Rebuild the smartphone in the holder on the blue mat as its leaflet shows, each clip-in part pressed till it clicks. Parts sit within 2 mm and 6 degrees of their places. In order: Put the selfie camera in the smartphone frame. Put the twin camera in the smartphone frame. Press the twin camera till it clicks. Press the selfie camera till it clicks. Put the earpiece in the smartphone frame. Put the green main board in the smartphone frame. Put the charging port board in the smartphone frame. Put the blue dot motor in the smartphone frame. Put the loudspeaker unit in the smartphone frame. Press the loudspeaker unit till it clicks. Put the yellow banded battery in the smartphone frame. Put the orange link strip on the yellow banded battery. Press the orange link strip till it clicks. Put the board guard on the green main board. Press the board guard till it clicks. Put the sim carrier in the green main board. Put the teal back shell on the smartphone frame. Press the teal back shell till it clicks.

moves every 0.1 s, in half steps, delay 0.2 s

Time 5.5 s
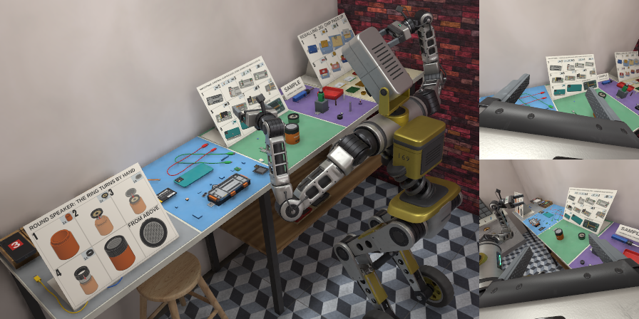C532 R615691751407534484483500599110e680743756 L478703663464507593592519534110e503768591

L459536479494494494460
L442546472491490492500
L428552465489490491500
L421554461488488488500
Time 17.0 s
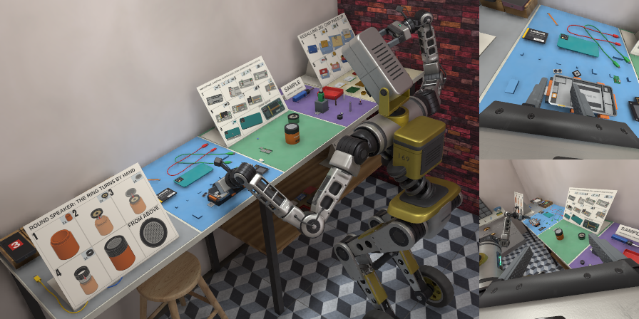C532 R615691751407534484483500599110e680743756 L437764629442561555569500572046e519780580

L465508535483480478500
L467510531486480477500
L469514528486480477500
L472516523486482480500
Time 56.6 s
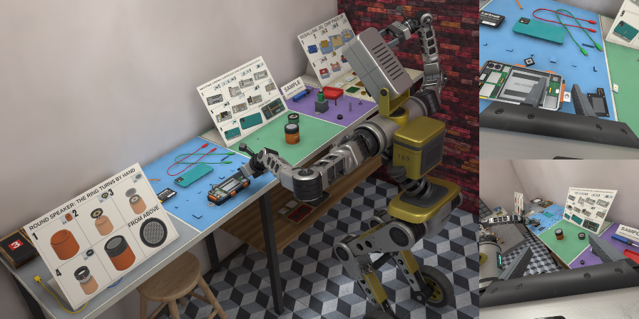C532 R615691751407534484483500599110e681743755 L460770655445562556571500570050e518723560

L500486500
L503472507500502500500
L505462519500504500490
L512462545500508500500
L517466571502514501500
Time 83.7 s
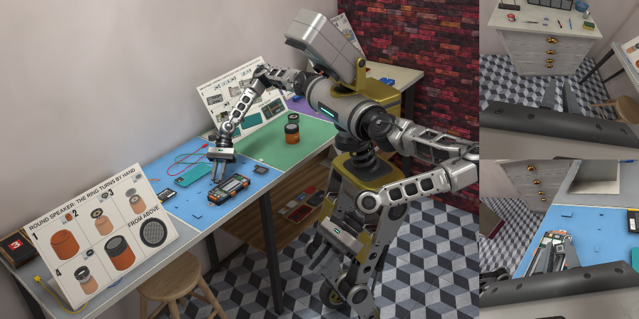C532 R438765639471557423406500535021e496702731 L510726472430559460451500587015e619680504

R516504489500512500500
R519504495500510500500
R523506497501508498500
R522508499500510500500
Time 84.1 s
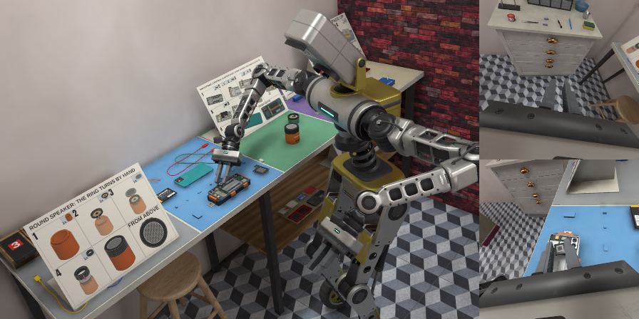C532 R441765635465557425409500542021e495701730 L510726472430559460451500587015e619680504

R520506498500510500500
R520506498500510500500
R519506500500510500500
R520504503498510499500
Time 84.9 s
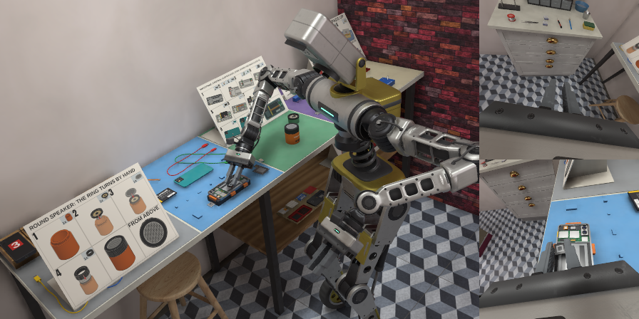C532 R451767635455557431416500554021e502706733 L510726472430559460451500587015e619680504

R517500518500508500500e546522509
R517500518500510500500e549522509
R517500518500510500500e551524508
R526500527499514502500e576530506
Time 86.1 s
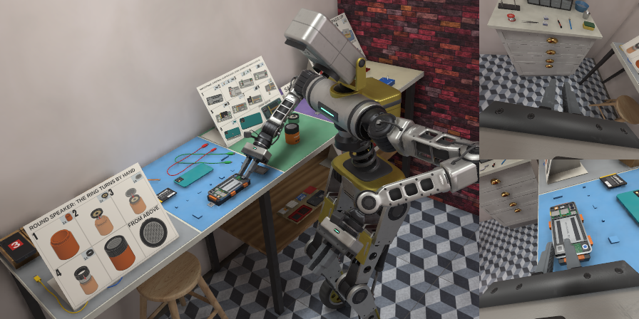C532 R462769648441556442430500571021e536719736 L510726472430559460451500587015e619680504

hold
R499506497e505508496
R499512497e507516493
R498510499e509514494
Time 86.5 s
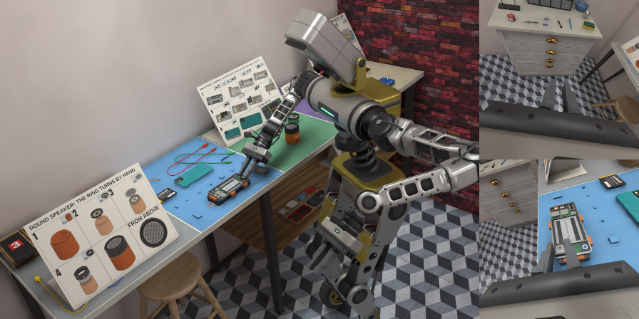C532 R463769648441556442430500571021e536720736 L510726472430559460451500587015e619680504

R500506500e508510495
Re504504498
R500502500500500500510
R500500500500500500505
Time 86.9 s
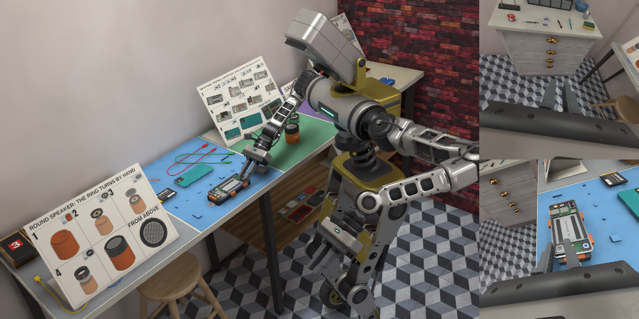C532 R462771648441556442430500571021e538722735 L510726472430559460451500587015e619680504

hold
hold
hold
hold
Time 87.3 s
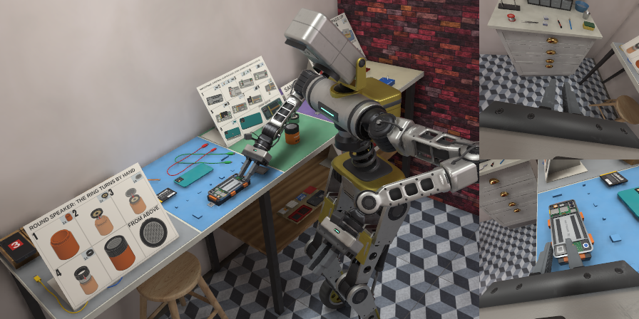C532 R462771648441556442430500571026e538722735 L510726472430559460451500587015e619680504

R500496500
R498492499500500500474e504502498
Re505504499
hold
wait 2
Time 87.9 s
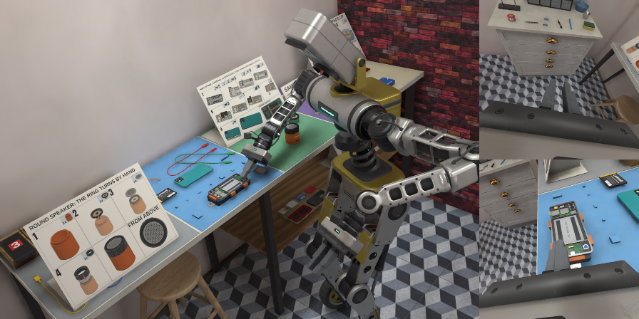C532 R462770648441556442430500571000e538722735 L510726472430559460451500587015e619680504

R500504500
R500510500e509510494
R502514501e514514492
R503516502e513510494
R504520505e512508496
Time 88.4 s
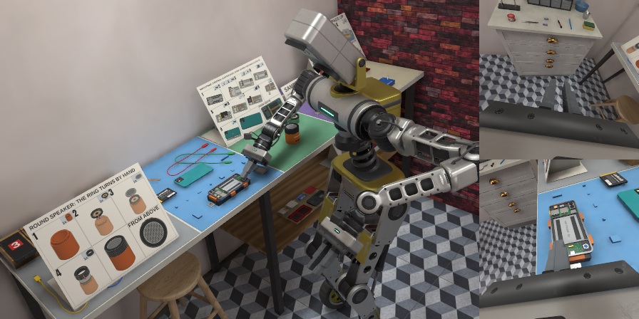C532 R462771648441556442430500571000e539723734 L510726472430559460451500587015e619680504

R505524508e510508495
Re507508497
hold
R501522505
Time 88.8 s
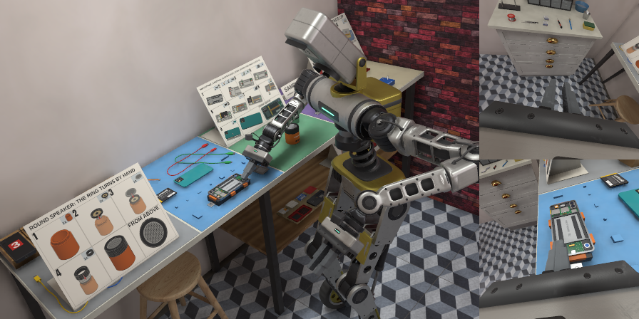C532 R463771647440553441429499571000e542725733 L511726472430559460451500587015e619680504

hold
R501520505
R501506505e503500499
R501488505e505500499
R495472501e503500499
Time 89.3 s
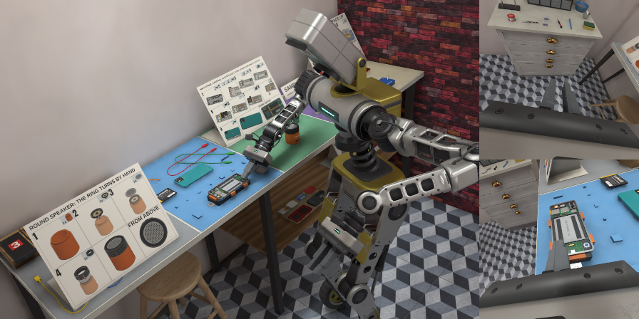C532 R463771648440553441430499571000e543725733 L511726472430559460451500587015e619680504

R484460500501500498540e494502499
R460458501501500498540e472512497
R433462502501498498540e439508500
R415472502503498499540e414494503
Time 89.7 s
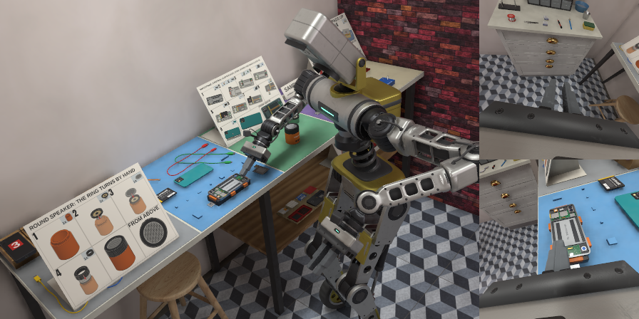C532 R460765648441556442430500571021e541727732 L511726472430559460451500587015e619680504

R407482502503500499540e403484502
R406490501501500498513e405480498
R404494500501500498500e409478491
R403496502
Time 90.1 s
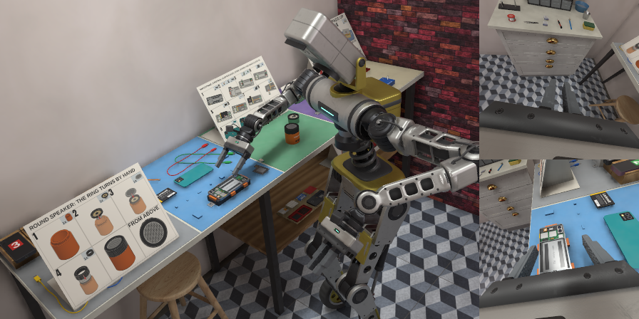C532 R444760649442557442429500571086e526725733 L510726472430559460451500587015e619680504

R403500502501500498500
R403504502
R404506500503500499500
R405512498
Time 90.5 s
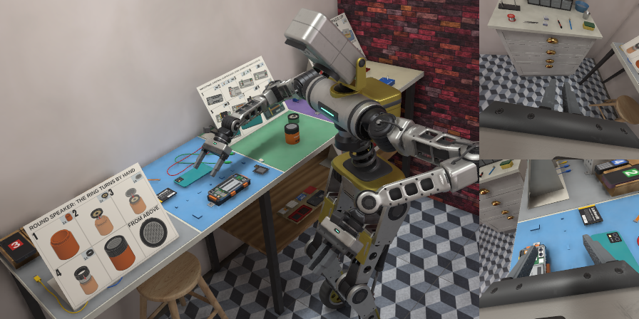C532 R422759649443558442429500571089e507721729 L510726472430559460451500587015e619680504

R404516495501500498500
R406522492501500498500
R413528489
R431536486503500499500
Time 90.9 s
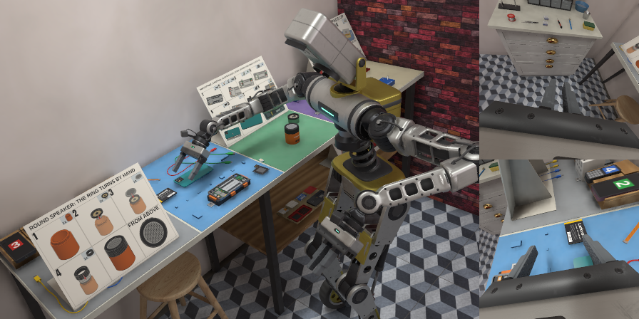C532 R398761649444560443429500571089e490729714 L510726472430559460451500587015e619680504

R451538484
R472532488
R489524491
R496514495500500500500
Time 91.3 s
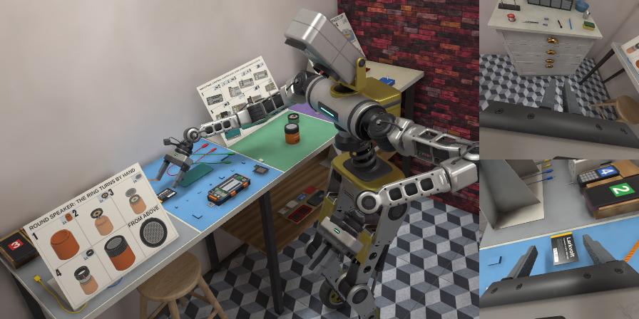C532 R384768647444561444429500571089e483732701 L510726472430559460451500587015e619680504

hold
hold
hold
R496516495500500500478
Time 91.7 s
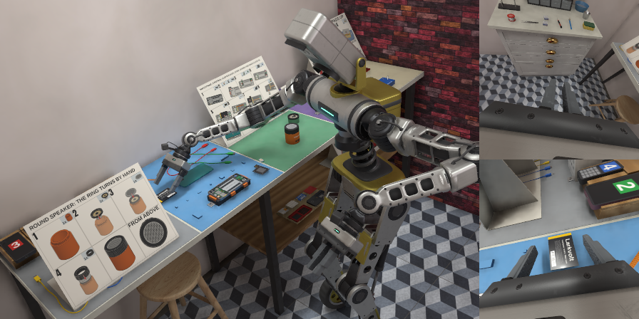C532 R383770646444561444429500570089e482732700 L510726472430559460451500587015e619680504

R491532492
R494532491
R498524496
R498514499
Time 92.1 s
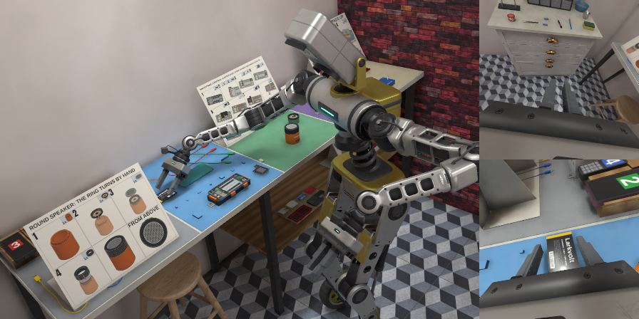C532 R382775645444561444429500570067e481733697 L510726472430559460451500587015e619680504

R498506499
R499502502
hold
hold
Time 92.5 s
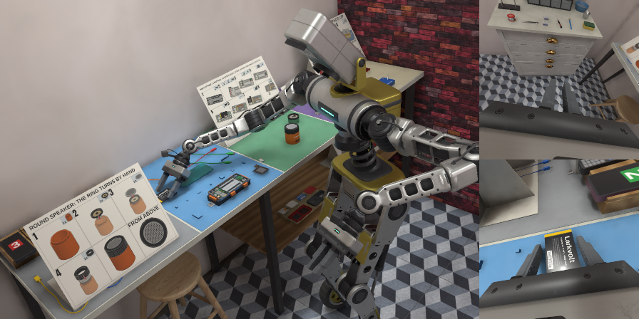C532 R382777644444561444429500570067e481734695 L510726472430559460451500587015e619680504

R500500500500500500487
hold
hold
hold
hold
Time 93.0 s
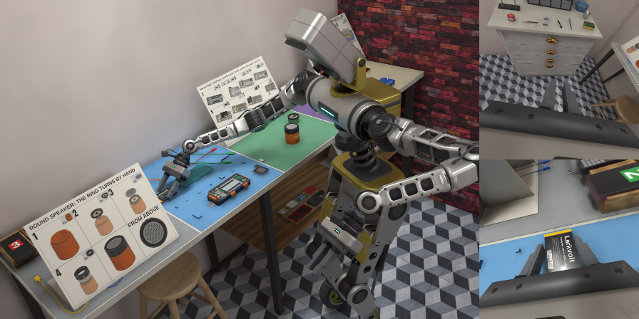C532 R382777644444561444429500570058e481734695 L510726472430559460451500587015e619680504

hold
R500492500
R500484500
R504472500
R512460500
R533450499
R558446498e533492560
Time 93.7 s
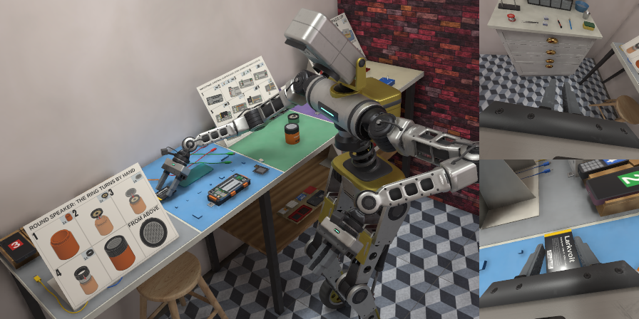C532 R382774644444561444429500570058e481733697 L510726472430559460451500587015e619680504

R578456499499500502500
R591468497
R596476496
R599484495
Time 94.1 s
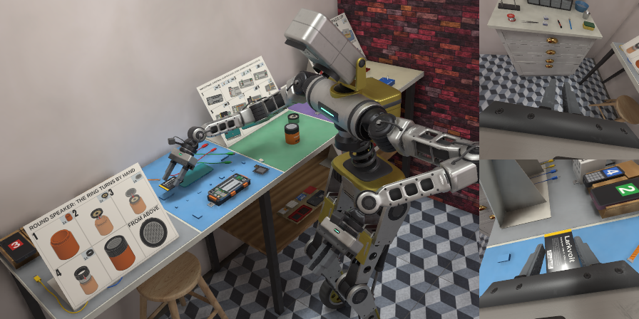C532 R396763644443560444429499571058e491730713 L510726472430559460451500587015e619680504

R599490495
R598494497498500499500
R600498498
R600504498e560494532
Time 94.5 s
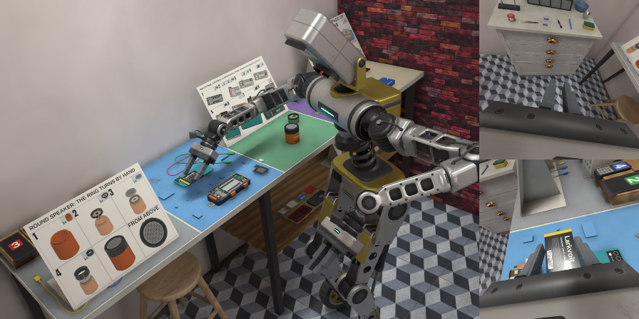C532 R415759643443560444429499571058e499725723 L510726472430559460451500587015e619680504

R598512497
R593522498
R571532499501500498500
R548538499
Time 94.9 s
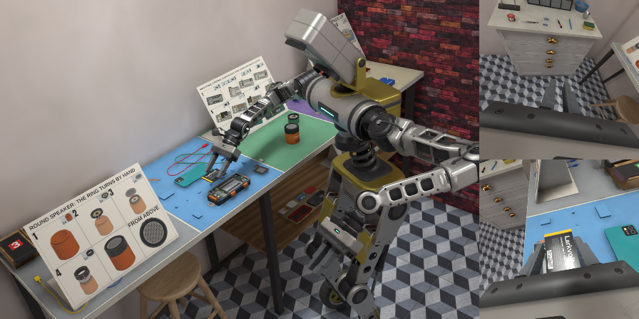C532 R440761642443560443429500571058e516725731 L510726472430559460451500587015e619680504

R524534498
R510526499
R502514501
hold
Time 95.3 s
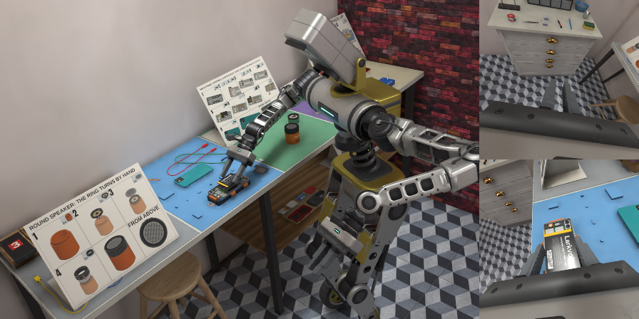C532 R448767642444560444429500571058e523729730 L510726472430559460451500587015e619680504

R500500500
hold
hold
R500504500
R500510500
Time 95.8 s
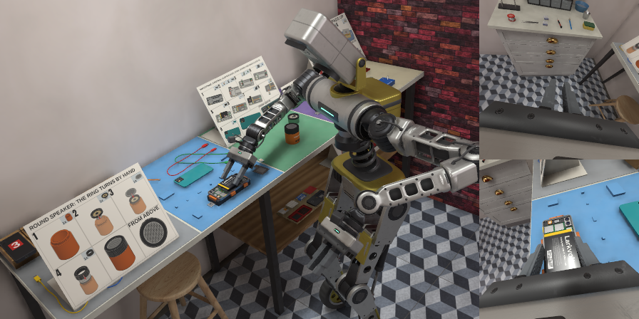C532 R449769642444561444429500571058e524729730 L510726472430559460451500587015e619680504

R499510502
R499506502
hold
hold
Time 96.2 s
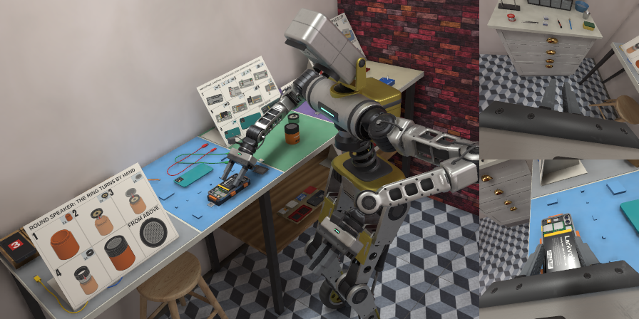C532 R449771642444561444429500571058e524730730 L510726472430559460451500587015e619680504

hold
R501500498500500500510
R501500498500500500505
R500500500
hold
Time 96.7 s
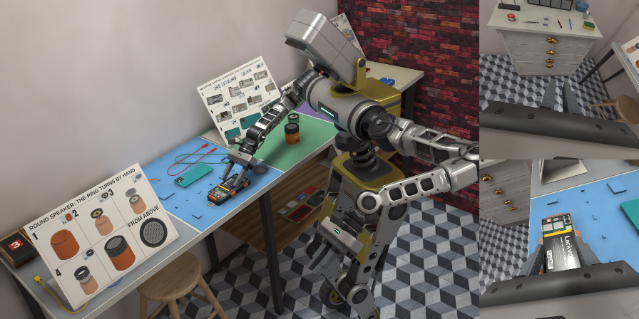C532 R449771642444561444429500571068e524730730 L510726472430559460451500587015e619680504

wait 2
R500494500
R499484502e492488505
R491474504501504498500e488488504
R475468510503510499475e484494500
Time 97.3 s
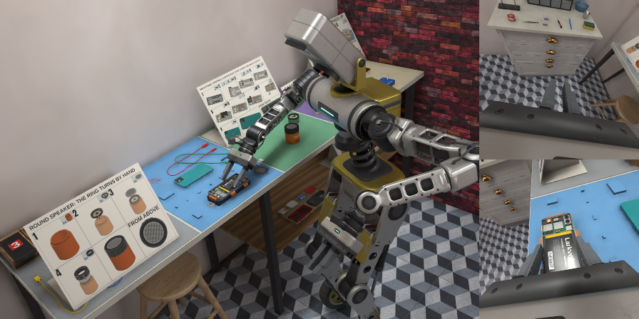C532 R449770642444561444429500571063e523729730 L510726472430559460451500587015e619680504

R447468522503518499500e474504493
R422476532502526497500e463512484
R404486538503530495500
R399496539502532497500
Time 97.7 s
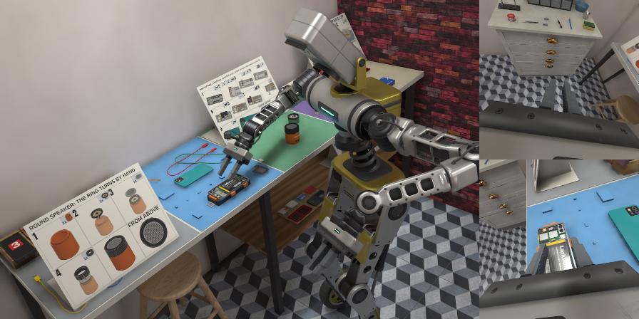C532 R440763646439562451437500578038e518730729 L511726472430559460451500587015e619680504

R397502538502532497500
R396506535502532497500
R396506535501532498500
R396506535502532501500
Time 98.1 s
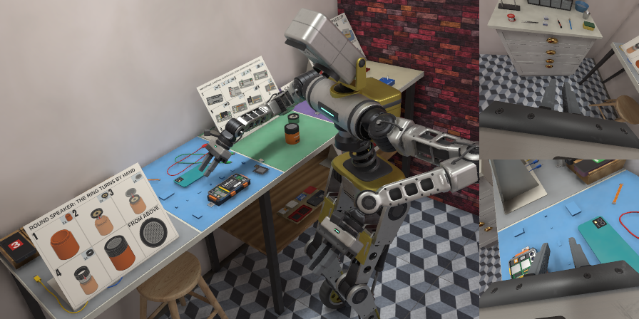C532 R418763654431565467457500590038e507735720 L510726472430559460451500587015e619680504

R396506535501532503500
R398508536501532503500
R399508539501530503500
R401508543500530504500
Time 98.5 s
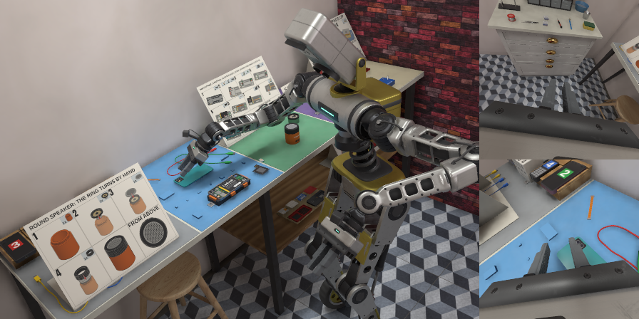C532 R398764661426565483477500597038e498739710 L510726472430559460451500587015e619680504

R404510547500530507500e445482445
R408516547500528507500e438456464
R425524543500524507500e441444481
R446528539502520508500e456450485
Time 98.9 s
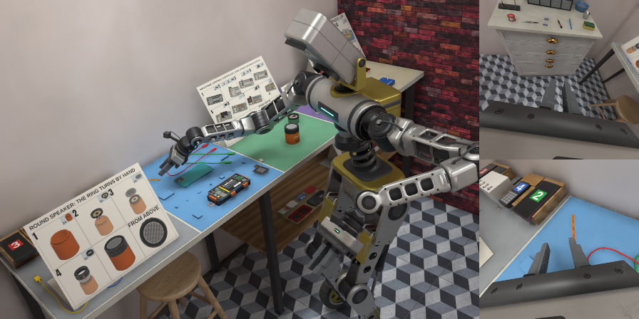C532 R376766670423563500500500600038e485738697 L510726472430559460451500587015e619680504

R468526525501512505500e473468486
R486520512501506503500e486484489
hold
R500504500
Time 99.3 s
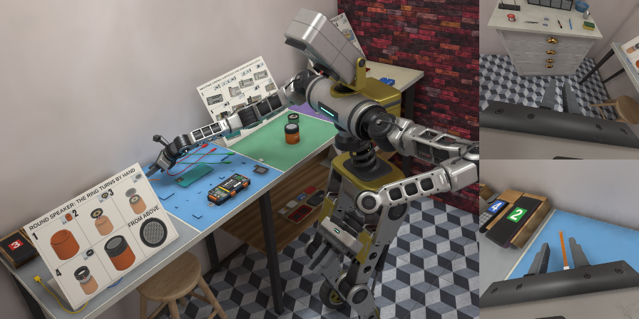C532 R363771678421560512515500599038e474727692 L510726472430559460451500587015e619680504

hold
hold
hold
R490518501500500500478
R482534503e481488465
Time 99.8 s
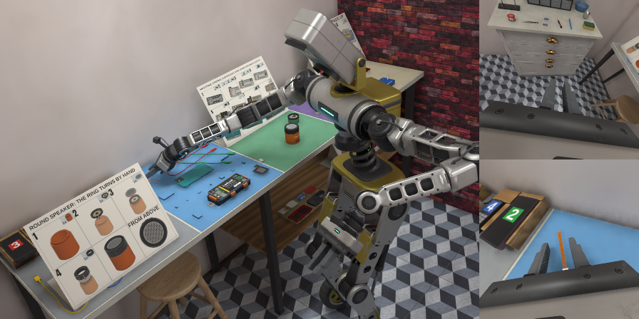C532 R362772679420559513516500599038e474727692 L510726472430559460451500587015e619680504

R485532502e483486471
R493520503e492494483
R500514500e496498491
R500508500e497496493
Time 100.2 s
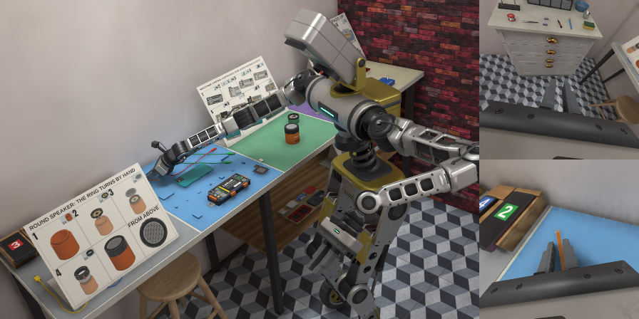C532 R359778679420559513516500599016e471725686 L510726472430559460451500587015e619680504

hold
hold
hold
R500504500500500500491
hold
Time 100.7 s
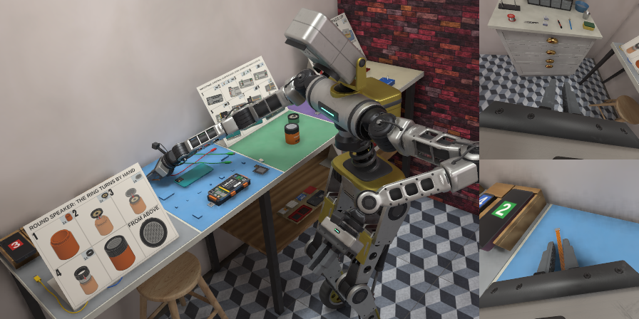C532 R360779679420559513516500599016e471724685 L511726472430559460451500587015e619680504

hold
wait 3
R502496501
R502486501501498498500
R504472500500496500500
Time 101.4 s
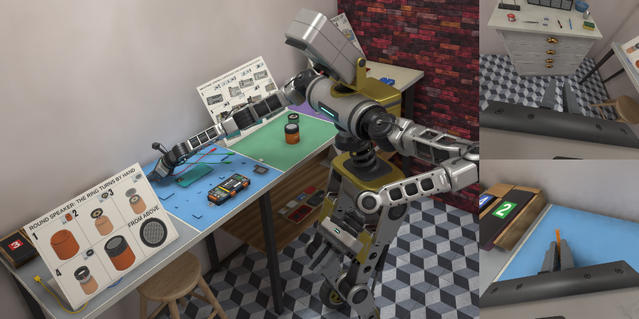C532 R359779679420559513516500599007e471725685 L511726472430559460451500587015e619680504

R513464494499490502500
R534466486501482503500
R555472475500472504500
R573482465500468504500
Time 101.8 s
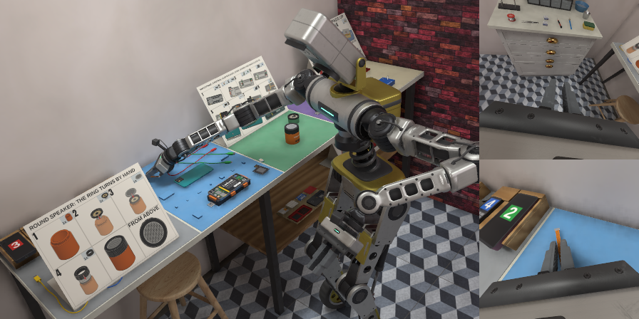C532 R361774679420559510512500599007e473724692 L510726472430559460451500587015e619680504

R582492458500466504500
R587500453498464503500
R590502452498464503500
R593502451499464502500
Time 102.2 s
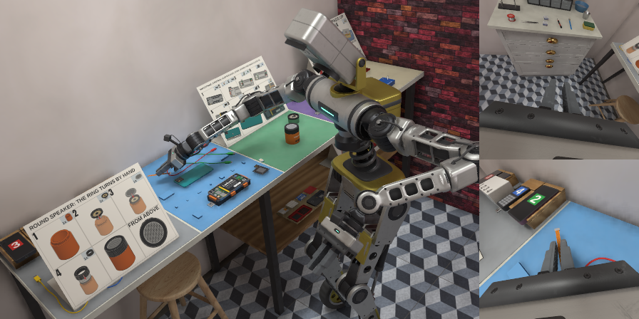C532 R378770670418556489486499599007e485721714 L510726472430559460451500587015e619680504

R594500450499466502500
R596496451499468502500e538486537
R597496452498470499500e541494532
R595492455498472499500e541494529
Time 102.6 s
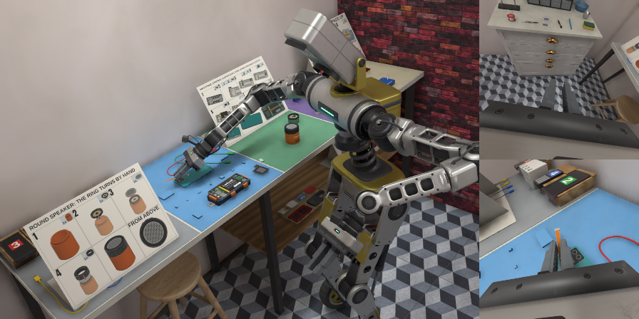C532 R396770661422554470464499593007e492718722 L510726472430559460451500587015e619680504

R597488456500474500500e540494527
R597486461501476498500e539496524
R597488463502478497500e539498521
R598490466502480497500e541502518
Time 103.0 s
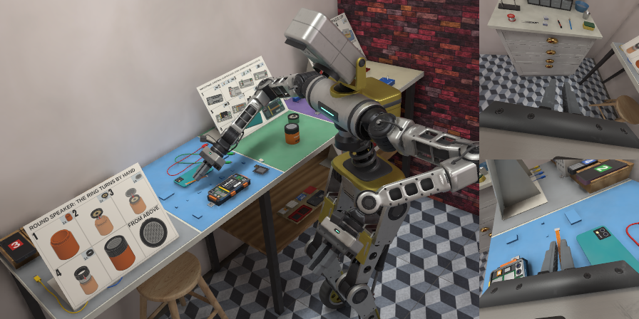C532 R420767650431555453443500582007e503716730 L510726472430559460451500587015e619680504

R595492471502482497500e547510515
R582502480502486497500e550520510
R564514492504490498500e546524505
R536520499e535522500
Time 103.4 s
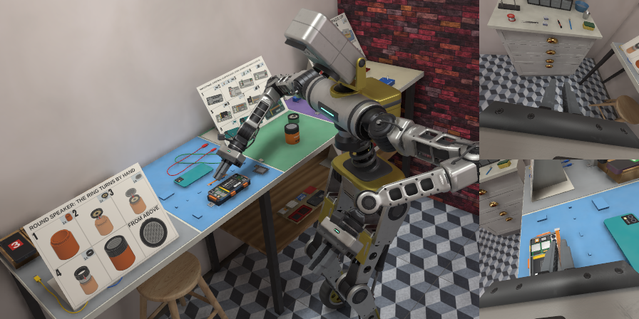C532 R439765643439557445433500574007e510717733 L510726472430559460451500587015e619680504

R516520500501498498500e520516498
Re508508498
R502504501
hold
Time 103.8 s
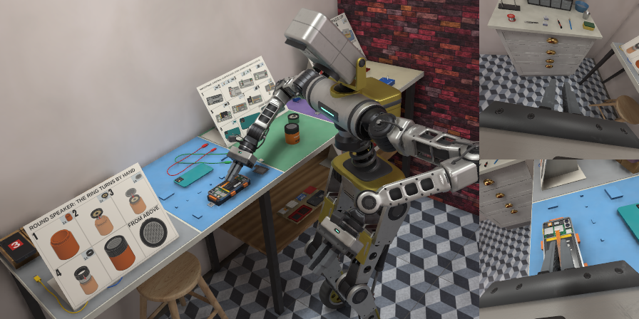C532 R449769642442559443430500571007e518722733 L510726472430559460451500587015e619680504

hold
hold
R500506500
R500512500e510516495
R500510500e513518494
